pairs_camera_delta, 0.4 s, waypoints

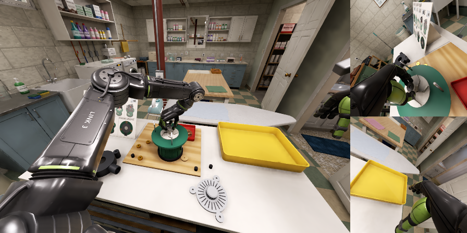R 470 21 359, 0 84 54, 50 -47 73, 96, tips 15 -12 123, 21 106 124, 4 106 125, -13 107 122, -28 104 102. L -27 55 590, -1 84 55, 100 1 0, 21, tips 15 -29 125, 24 -65 126, 7 -65 125, -10 -40 66, -22 -39 60. Base. Camera 1424, 0 -84 -55

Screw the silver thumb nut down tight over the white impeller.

R: position x=-1 y=+1 z=+1 rotation rx=-0.1 ry=+0.0 rz=+0.0 | L: position x=+0 y=+1 z=+1 rotation rx=+0.0 ry=+12.5 rz=+8.3 grip=-18 thumb thumb_x=+3 thumb_y=-21 thumb_z=-7 index index_x=-2 index_y=+9 index_z=-3 middle middle_x=-1 middle_y=+8 middle_z=-4 ring ring_x=+0 ring_y=+0 ring_z=-3 little little_x=+1 little_y=+0 little_z=-3 | base forward=+0 left=+0 turn_left=+0.0
